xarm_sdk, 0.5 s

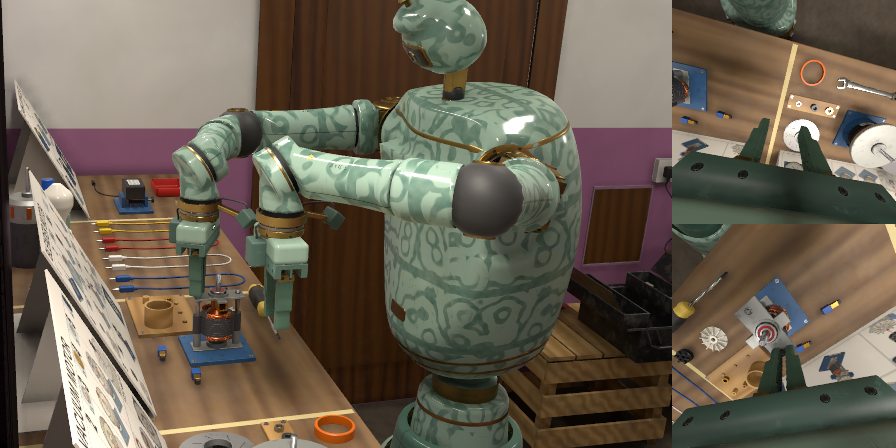R 521 -5 117, 0 0 -100, 43 90 0, 7. L 462 247 170, 0 1 -100, 0 100 1, 41. Base. Camera 829 1399 682, -35 -89 -30, -94 34 7
right.set_servo_cartesian([521.1, -5.2, 116.8, -180.0, 0.1, 154.8])
right.set_gripper_position(55)
left.set_servo_cartesian([461.9, 246.7, 170.1, 179.5, -0.1, -180.0])
left.set_gripper_position(313)
base.move(0.0, 0.0, 0.0)

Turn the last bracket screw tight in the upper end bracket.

right.set_servo_cartesian([521.6, -6.1, 117.3, -179.9, 0.1, 154.7])
right.set_gripper_position(171)
left.set_servo_cartesian([462.2, 246.5, 169.9, 179.5, -0.1, -180.0])
